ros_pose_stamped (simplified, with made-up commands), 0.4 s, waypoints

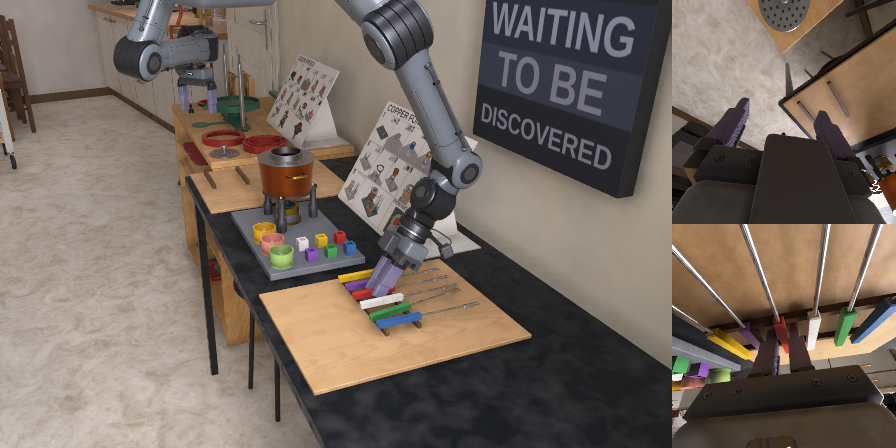R 71 -523 29, -53 11 -84, -20 -98 0, 18. L 100 430 196, 0 0 -100, 50 -87 0, 94. Base. Camera -572 -1331 633, 51 76 -41, 83 -56 1
right_pose: {position: {x: 0.0709, y: -0.5231, z: 0.0294}, orientation: {x: -0.954, y: 0.097, z: 0.281, w: 0.029}}
right_gripper: {position: 0.0177}
left_pose: {position: {x: 0.1002, y: 0.4300, z: 0.1960}, orientation: {x: 0.966, y: 0.258, z: 0.000, w: 0.000}}
left_gripper: {position: 0.0940}
base: {forward: 0.0000, left: 0.0000, turn_left: 0.000}

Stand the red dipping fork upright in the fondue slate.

right_pose: {position: {x: 0.0709, y: -0.5236, z: 0.0323}, orientation: {x: -0.954, y: 0.091, z: 0.283, w: 0.029}}
right_gripper: {position: 0.0061}
left_pose: {position: {x: 0.1003, y: 0.4296, z: 0.1959}, orientation: {x: 0.966, y: 0.258, z: 0.000, w: 0.001}}
base: {forward: -0.0002, left: 0.0004, turn_left: 0.000}
